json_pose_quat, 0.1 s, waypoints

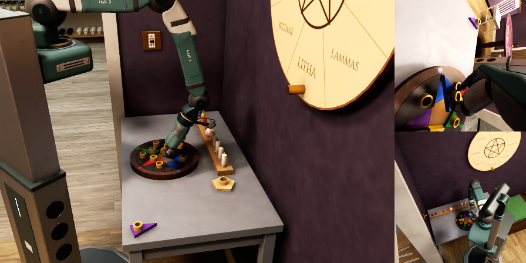R 329 -234 83, 23 51 -83, -95 -5 -30, 12, tips 15 28 124, 15 65 126, 6 44 63. Base. Camera -519 -1061 782, 68 57 -46, 64 -77 1
{"arm": {"position": [0.329, -0.234, 0.083], "rotation": [0.283, -0.719, 0.629, 0.085], "gripper": 0.012, "thumb": [0.015, 0.028, 0.124], "index": [0.015, 0.065, 0.126], "middle": [0.006, 0.044, 0.063]}, "base": [0.000, 0.000, 0.000]}

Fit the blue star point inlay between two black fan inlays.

{"arm": {"position": [0.339, -0.219, 0.077], "rotation": [0.213, -0.664, 0.705, 0.128], "gripper": 0.000, "thumb": [0.016, 0.036, 0.122], "index": [0.016, 0.057, 0.124]}}
